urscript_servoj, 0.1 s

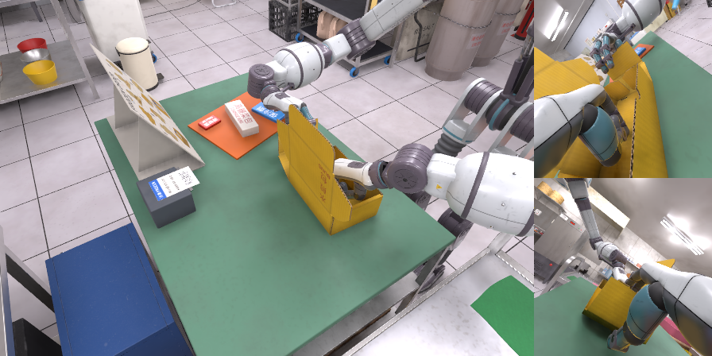R joints 26 38 -16 86 121 -76 -86, 588 -208 81, 6 70 -71, 5 71 70, 95, tips 21 0 153, 30 116 154, 6 116 154. L joints 62 40 -79 104 55 -35 -9, 611 -28 21, 22 -11 -97, -30 94 -18, 0, tips 30 -55 100, 27 -53 150, 8 -55 93. Torso joints 552. Base. Camera 1068 398 731, -35 -60 -72, -86 52 -1
servoj([0.4553, 0.6661, -0.2758, 1.5036, 2.1078, -1.3283, -1.4954]) # right
rq_move(51) # right
set_thumb([0.021, 0.000, 0.153]) # right
set_index([0.030, 0.116, 0.154]) # right
set_middle([0.006, 0.116, 0.154]) # right
servoj([1.0904, 0.6949, -1.3866, 1.8217, 0.9621, -0.6096, -0.1562]) # left
rq_move(255) # left
set_thumb([0.030, -0.055, 0.100]) # left
set_index([0.027, -0.053, 0.150]) # left
set_middle([0.008, -0.055, 0.093]) # left
set_torso([0.552])
set_base([0.000, 0.000, 0.0000])

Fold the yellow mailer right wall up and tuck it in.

servoj([0.4554, 0.6217, -0.2594, 1.4654, 2.1522, -1.3481, -1.5290]) # right
servoj([1.0544, 0.7017, -1.3756, 1.8115, 0.9165, -0.5795, -0.1337]) # left
set_index([0.024, -0.062, 0.153]) # left
set_middle([0.008, -0.054, 0.094]) # left
set_torso([0.551])
set_base([0.000, 0.000, -0.0001])
